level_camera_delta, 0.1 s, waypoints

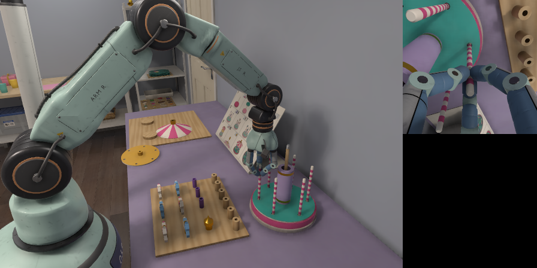R 162 466 697, -1 100 0, -81 0 59, 1, tips 0 -9 145, 7 4 145, -8 4 145. Base. Camera 616, -2 42 91, 100 5 0

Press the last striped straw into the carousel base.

R500509500500500499509t500517489i478488483m522488484 B500500500
